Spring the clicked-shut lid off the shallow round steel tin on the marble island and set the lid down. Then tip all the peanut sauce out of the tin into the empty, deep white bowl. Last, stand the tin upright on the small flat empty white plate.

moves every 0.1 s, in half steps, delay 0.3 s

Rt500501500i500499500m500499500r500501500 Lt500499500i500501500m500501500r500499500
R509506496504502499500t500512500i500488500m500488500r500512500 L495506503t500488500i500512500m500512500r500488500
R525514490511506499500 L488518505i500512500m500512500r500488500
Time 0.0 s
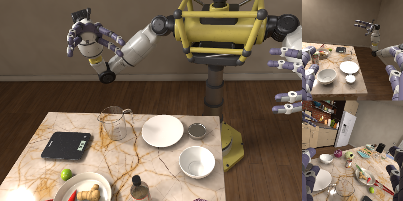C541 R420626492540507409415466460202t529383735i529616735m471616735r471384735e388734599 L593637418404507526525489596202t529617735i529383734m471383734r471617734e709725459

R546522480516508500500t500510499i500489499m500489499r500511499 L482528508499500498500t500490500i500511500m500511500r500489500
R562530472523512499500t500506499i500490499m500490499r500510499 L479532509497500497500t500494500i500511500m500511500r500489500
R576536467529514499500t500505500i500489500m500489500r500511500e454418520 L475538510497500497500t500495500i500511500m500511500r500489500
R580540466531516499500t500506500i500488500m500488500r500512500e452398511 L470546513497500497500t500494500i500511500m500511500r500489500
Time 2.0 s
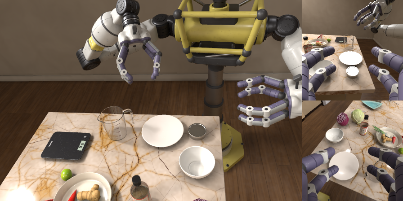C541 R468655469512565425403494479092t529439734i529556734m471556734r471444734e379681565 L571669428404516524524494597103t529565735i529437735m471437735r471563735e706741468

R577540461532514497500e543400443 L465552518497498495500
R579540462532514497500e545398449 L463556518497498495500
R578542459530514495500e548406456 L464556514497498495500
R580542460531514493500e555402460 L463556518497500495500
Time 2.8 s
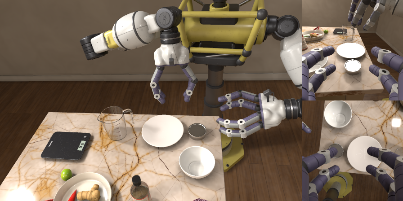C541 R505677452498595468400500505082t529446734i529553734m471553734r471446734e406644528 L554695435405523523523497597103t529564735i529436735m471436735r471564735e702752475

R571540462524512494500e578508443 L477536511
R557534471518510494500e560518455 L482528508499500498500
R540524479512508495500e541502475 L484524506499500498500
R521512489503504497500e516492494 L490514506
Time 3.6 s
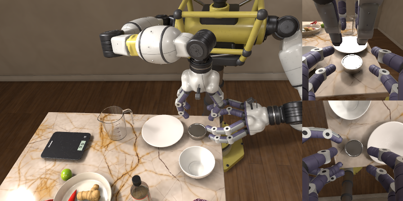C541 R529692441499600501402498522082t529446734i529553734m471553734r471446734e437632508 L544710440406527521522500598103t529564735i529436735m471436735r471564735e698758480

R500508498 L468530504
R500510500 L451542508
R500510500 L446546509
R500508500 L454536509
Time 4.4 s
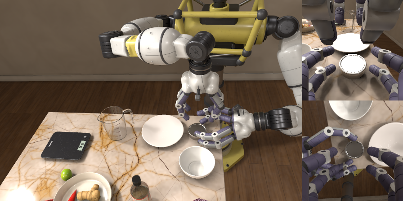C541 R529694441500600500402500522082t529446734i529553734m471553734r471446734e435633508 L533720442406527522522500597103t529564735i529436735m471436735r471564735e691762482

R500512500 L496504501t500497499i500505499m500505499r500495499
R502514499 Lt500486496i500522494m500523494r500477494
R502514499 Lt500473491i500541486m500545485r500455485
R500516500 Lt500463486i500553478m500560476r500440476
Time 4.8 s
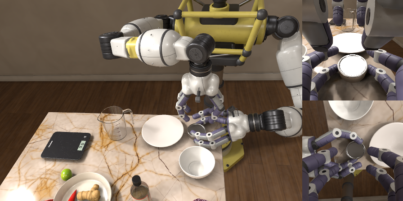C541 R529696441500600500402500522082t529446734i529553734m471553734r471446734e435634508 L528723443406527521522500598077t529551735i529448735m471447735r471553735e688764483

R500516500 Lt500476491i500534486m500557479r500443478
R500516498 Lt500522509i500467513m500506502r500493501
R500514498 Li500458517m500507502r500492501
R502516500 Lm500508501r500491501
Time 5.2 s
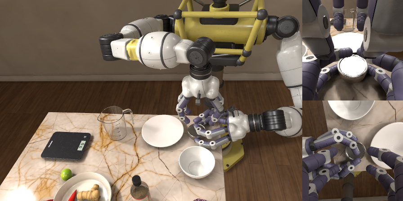C541 R530700441500600500402500522082t529446734i529553734m471553734r471446734e435636508 L528723443406527521522500598000t529518723i529495718m471450733r471551734e688764483

R502520500 Lm500511499r500488499
R500540500 L503494495m500512498r500487498
R498560500 L509490490m500513498r500486498
R498566500 L512496486m500515498r500485498
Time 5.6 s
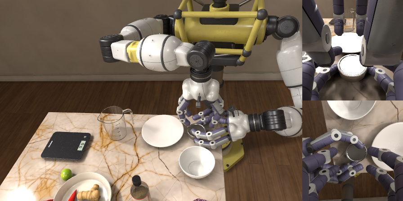C541 R530703440500600500402500521082t529446734i529553734m471553734r471446734e435638507 L528723443406527521522500598062t529544735i529457734m471448736r471552736e688764483

R502558500 L511506488m500516497r500484497
R502546500 L506506493500500500500m500517497r500482497
R500536500 Lm500518497
R500528500 Lm500520496r500480496
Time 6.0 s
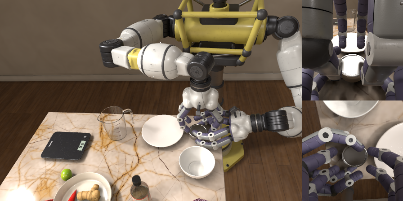C541 R530716440500600500402500522082t529446734i529553734m471553734r471446734e433644507 L530722441406527521522500598064t529545735i529455735m471448736r471551736e689763482

R500522500t500506500i500494500m500494500r500506500 Lm500521496r500479496
R500512500t500512500r500512500 Lm500522495r500478495
R500506500t500512500i500501500m500501500 Lm500523495r500477495
R502502500t500506498i500487497m500487497r500511497 Lm500524495r500476494
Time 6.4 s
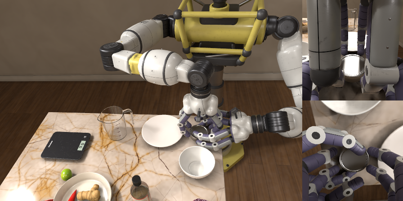C541 R530723440500600500402500522082t529446734i529554734m471554734r471446734e433649506 L530723440406527521522500598064t529545735i529455735m471448736r471551736e689763482

Rt500518494i500464490m500464490r500530490 Lm500525494r500475494
Rt500532487i500442478m500441478r500550479 Lm500526494r500474493
Rt500537486i500440476m500439476r500556476 Lm500528493r500473493
Rm500442477 Lm500529493r500472493
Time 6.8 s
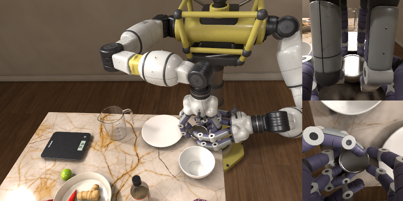C541 R530725440500600500402500521069t530456734i529551734m471551734r471455734e432649506 L530723440406528521522500598064t529545735i529455735m471449736r471551736e689763482

Ri500443477 Lm500530492r500471493
Lm500531492r500470492
Lm500532491r500469492
R502498500 L498504501m500533491r500468492
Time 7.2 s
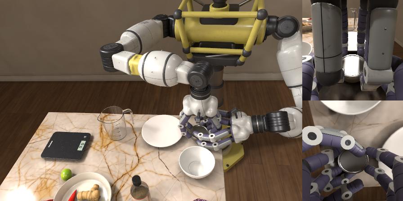C541 R530725440500600500402500521065t531457733i529547733m471547733r471455733e432650506 L530723440406528521522500598064t529545735i529455735m471449736r471551735e689763482

R502494500 L498508501m500534490r500467491
R502492500 L500508502m500535490r500466491
R502488499 L500510500m500536490r500465491
R502484499 L498512500m500537489r500464490
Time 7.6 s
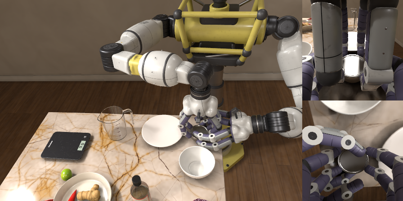C541 R530725440500600500402500521065t531457733i529547733m471547733r471456733e432650506 L530723440406528521522500598064t529545735i529455735m471449735r471551735e689763482

R500482500 L498514501m500538489r500463490
R500490500 L498516501m500539489
R499494498 Lm500540488r500461489
Lm500541488
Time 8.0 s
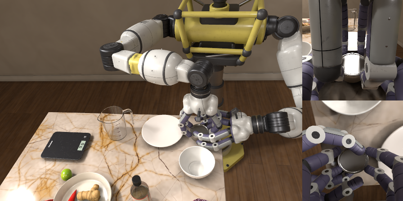C541 R530723440500600500402500521064t532457733i529547733m471547733r471456733e432649506 L530723440406527521522500598064t529545735i529455735m471449735r471551735e689763483

R500498500 L498516501m500542487r500460488
R500500500 Lm500543487r500459488
Lr500458488
Lt500507500i500493500m500538488r500464489
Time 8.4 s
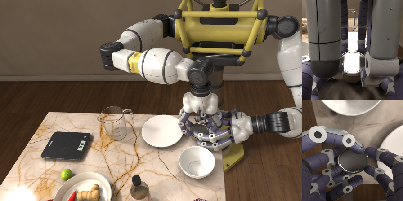C541 R530722440500600500402500521064t532457733i529547733m471547733r471456733e433648506 L530723440406527521522500598064t529545735i529455735m471449735r471551735e690763483

Rt497536486i501443477m501444477r501555477 L498508501t500519500i500481500m500525491r500476492
Ri501443477m501444477r501555477 L498500501t500518500i500482500m500522492r500479493
R500498500i501443477m501444477r501555477 L500498500m500520493r500482494
R500496500i502443477m502444477r502555477 Lm500517495r500484495
Ri502443477m502444477r502555477 Lm500514497r500485496
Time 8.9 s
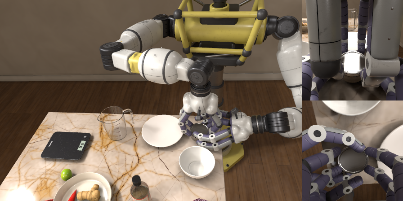C541 R530721440500600500402500522064t532457733i529547733m471547733r471456733e433648506 L530723440406527521522500598078t529553735i529448735m471449734r471551734e689763482

Ri502443477m502444477r502555477 Li500499500m500511498r500487497
R500500500i502443477m502444477r502555477 Lm500509499r500490498
R500494500i502443477m502444477r502555477 Lm500506500r500492499
R500478500i502443477m502444477r502555477 Lm500504500r500494499
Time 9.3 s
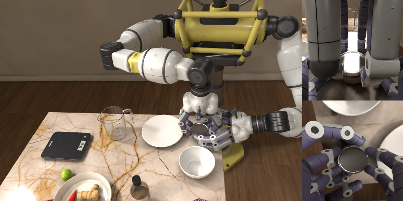C541 R530721440500600500402500521064t532457733i529547733m471547733r471456733e433648506 L530723440406527521522500598102t529564735i529437735m471450732r471552733e690763482

R500460500i502443477m502444477r502555477e503472503 Lm500502500r500496500
R500438500i502443477m502444477r502555477 Lm500500501r500499500
R496422499i502443477m502444477r502555477 Lm500498501r500501501
R484422490i502443477m502444477r502555477 Lm500496501r500503501
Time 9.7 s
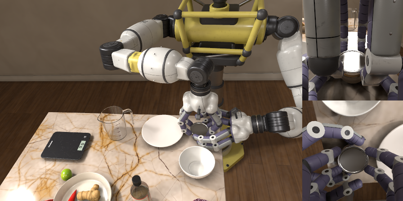C541 R530719440500600500402500521064t532457733i529547733m471547733r471456733e433647506 L530723440406527521522500598102t529564735i529436735m471448733r471552733e690763482

R466432479i502443477m502444477r502555477 Lm500495501r500505501
R439458464i502443477m502444477r502555477 Lm500492501r500508501
R421484454i502443477m502444477r502555477 Lm500492500r500508501
R410496447i503443477m503444477r503555477 L498500500m500494500r500506500
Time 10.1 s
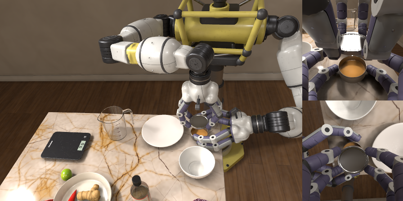C541 R528704439500600499402500521064t532457733i529547733m471547733r471456733e434638508 L530723440406527521522500598102t529564735i529436735m471446734r471554734e690762482

R412500447i503443477m503444477r503555477 L498500500500500498500r500504500
R410502447i503443477m503444477r503555477 L498498501498500493500r500502500
R408502446i503443477m503444477r503555477 L496496501497500487500
R408502446i503443477m503444477r503555477 L493494502495500478500
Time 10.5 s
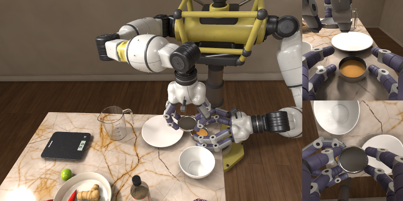C541 R513697430501600500402501521064t532457733i529547733m471547733r471456733e429637511 L530723440406527521522500598102t529564735i529436735m471437735r471562735e690762482

R412504447i503443476m503444477r503555477 L491494502493500469500t500494500i500506500m500506500r500494500
R415516450i503443476m503444477r503555477 L491492502493500469500t500488500i500512500m500512500r500488500
R419534453i503443477m503444477r503555477 L491490502495502472500t500488500i500512500m500512500r500488500e468442439
R441560465i503443477m503444477r503555477e487522503 L491494502496502476500t500488500i500512500m500512500r500488500e469452451
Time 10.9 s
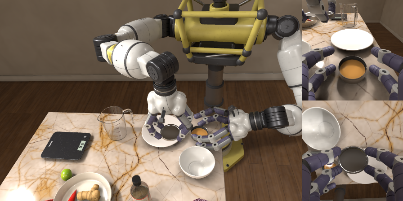C541 R493697418501600501402501521064t532457733i529547733m471547733r471456733e426639512 L529723440409537520521500598102t529564735i529436735m471436735r471564735e689757476

R466582479i503443477m503444477r503555477 L494496501496500483500t500495499i500507499m500507499r500493499e478464466
R487590493i503443477m503444477r503555477 L498496500498500491500t500484496i500524494m500525494r500475494
R498588500i503443477m503444477r503555477 Lt500472491i500542486m500546485r500454485
R500572500i504443477m504444477r504555477 Lt500467489i500547482m500555480r500445480
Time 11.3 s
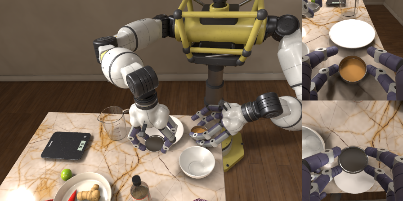C541 R478702410502600502402501521064t532457733i529547733m471547733r471456733e425643512 L528722441418554518521500598080t529552735i529447735m471447735r471553735e684745464

R500552500i504443477m504444477r504555477 Lt500512504i500483506m500504501r500495501
R502536500i504443477m504444477r504555477 Lm500504501r500494501
R500526500t498527491i503455485m503456485r503542485 Lm500505501
R500512500t499509498i501484497m501484497r501515497 L500490500i500486502m500508499r500491499
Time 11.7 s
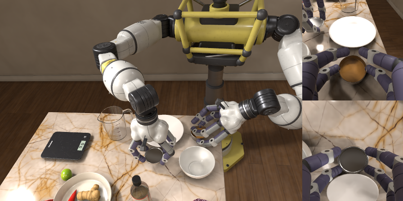C541 R475722408500600500402500522064t532457733i529547733m471547733r471456733e422651512 L527722441421559517521500598008t529522726i529488723m471450734r471551734e682743461

Rt500499500i500501500m500501500r500499500 L502480500m500509499
R500498500t500497500i500503500m500503500r500497500 L502468500m500510499r500490498
Rt500496500i500504500m500505500r500496500 L500464500m500512498r500489498
Rt499493500i500506500m500506500r500494500 L498464500m500512498r500488498
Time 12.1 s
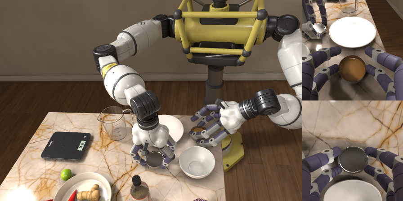C541 R475728408500600500402500521065t532457733i529547733m471547733r471456733e421654513 L527722441421559517521500598064t529546735i529456735m471448736r471552736e682742461

Rt498492501i500506501m500506501r500493501 L500472500m500513498r500487497
Rt498495501i500502501m500502501r500496501 L500484500m500514497r500486497
Lm500515497r500485497
Lm500516497r500484497
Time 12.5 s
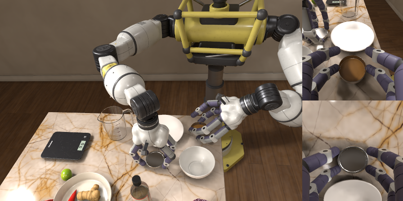C541 R475728408500600500402500521074t532452733i529551734m471551734r471451734e421654513 L528715441421559517521500598067t529546735i529453734m471448736r471552736e680738458

Lm500517497
Lm500518496r500483496
Lm500519496r500482496
Lm500520496r500481496
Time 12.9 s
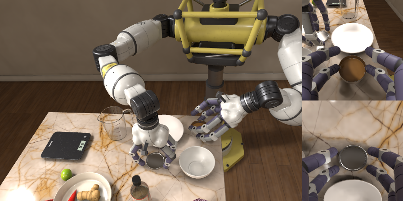C541 R475728408500600500402500521083t530446734i529554735m471554735r471446734e421654513 L528712441421559517521500598067t529546735i529453734m471448735r471551735e680737457

Lm500520496r500480496
Lm500521495r500479495
Lm500522495r500478495
Lm500523495
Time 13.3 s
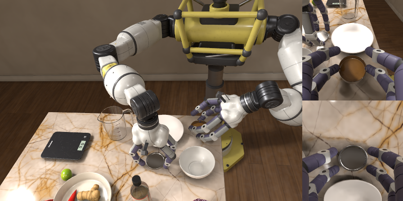C541 R475728408500600500402500521083t529446734i529554735m471554735r471446734e421654513 L527712441421559517521500598067t529546735i529453734m471449735r471551735e680737457

Lm500524495r500477495
Lr500476494
Lm500525494r500475494
Lm500526494r500474494
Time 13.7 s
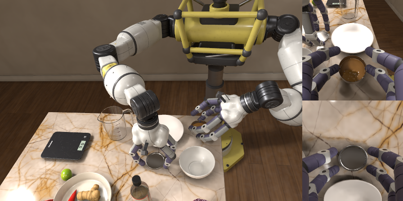C541 R475728408500600500402500521083t529446734i529554735m471554735r471446734e421654513 L527712441421559517521500598067t529546735i529453734m471449735r471551735e680737457

Lm500527494r500473493
hold
Lm500528493r500472493
Lm500529493r500471493
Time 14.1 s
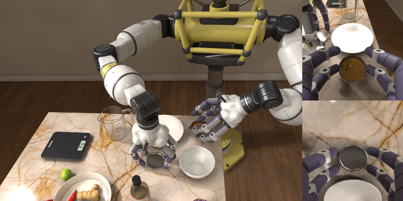C541 R475728408500600500402500521083t529446734i529554735m471554735r471446734e421654513 L527712441421559517521500598067t529546735i529453734m471449735r471551735e680737457

Lm500530493
Lm500531492r500470492
Lr500469492
Lm500532492r500468492
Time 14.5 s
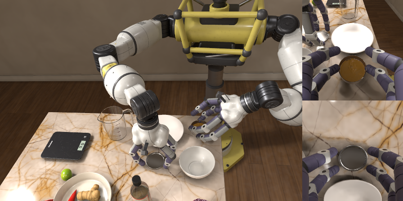C541 R475728408500600500402500521083t529446734i529554735m471554735r471446734e421654513 L527712441421559517521500598067t529546735i529453734m471449735r471551735e680737457

Lm500533492r500467491
Lm500534491
Lr500466491
Lm500535491r500465491
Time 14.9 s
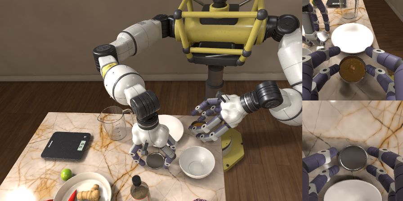C541 R475728408500600500402500521083t529446734i529554735m471554735r471446734e421654513 L527712441421559517521500598067t529546735i529453734m471449735r471551735e680737457

Lm500536490r500465490
R500496500 L500498500r500464490
R500480500 L500484500m500537490r500463490
R500460500 L500466498m500538490r500462489
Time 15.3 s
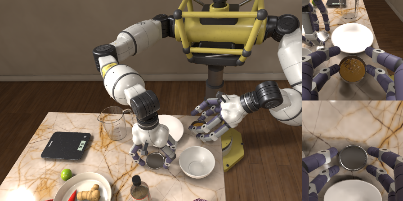C541 R475728408500600500402500521083t529446734i529554735m471554735r471446734e421654513 L527712441421559517521500598067t529546735i529453734m471449735r471551735e680737457

R500438502 L501458486m500538489e483476484
R500426502 L501462469500502500500m500539489r500461489
R496424507 L499472452500504500500m500540489r500460488
R492424517500500500500 L501484436
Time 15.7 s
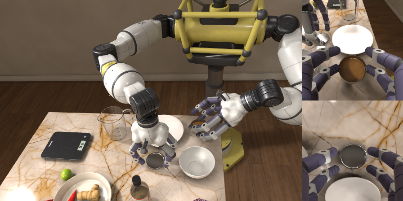C541 R475724408500600500402500522083t529446734i529554735m471554735r471446734e421652513 L527708440421559517521500598067t529546735i529453734m471449735r471551735e679735456

R483432535489502503500 L501492430500502500500m500541488r500459488
R474440553478502507500 L502498426498502500500m500542488r500458487
R466452572469502507500 L499500428498502500500e481480487
R461458581468504506500 L498500425498500500500m500543487r500457487
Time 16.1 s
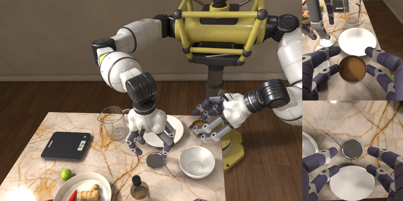C541 R474707410500600499402500522083t529446734i529554735m471554735r471446734e421644514 L528702431421559519524500597067t529546735i529453734m471449735r471551735e676729452

R459466585470504505500 L498500425498500500500m500544487r500456487
R459464585472502505500e418492608 L502500424498500500500r500456486
R458466586474502506500 L502500426498500500500m500545486r500455486
R458466586472502505500 L499502428498500500500m500546486r500454486
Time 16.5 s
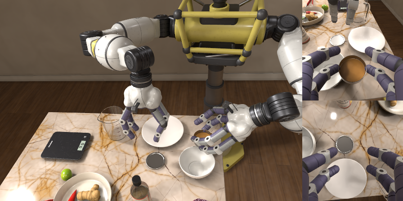C541 R467695423493597477403498524083t529446734i529554735m471554735r471446734e402639533 L528702415422558522527499596067t529546735i529453734m471449735r471551735e671724449

R459468585472502505500 L498502432r500454485
R459468585474504506500 L500502434497500497500m500547485r500453485
R465470576476504506500 L500498451
R467474566478502507500 L500500465m500548485r500452484
